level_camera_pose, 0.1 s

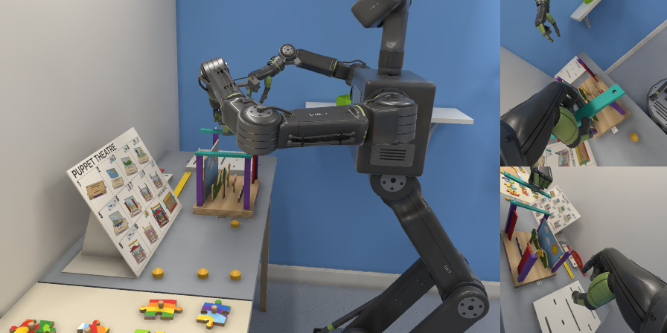R 29 313 1721, -22 96 -15, -80 -27 -53, 26, tips 16 18 124, 15 75 126, 7 43 74, -10 41 66, -21 39 60. L -52 345 1285, 0 100 -1, -20 -1 -98, 10, tips 17 -29 106, 18 -64 108, 6 -45 63, -10 -42 56, -22 -42 50. Base. Camera 1413, 1 32 95, 100 -2 0
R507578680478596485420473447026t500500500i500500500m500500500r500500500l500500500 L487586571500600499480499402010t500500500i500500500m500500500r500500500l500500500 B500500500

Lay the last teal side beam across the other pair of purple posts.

Rm499500500 L490585585500600500483500401000t500495497i501507497r499500501
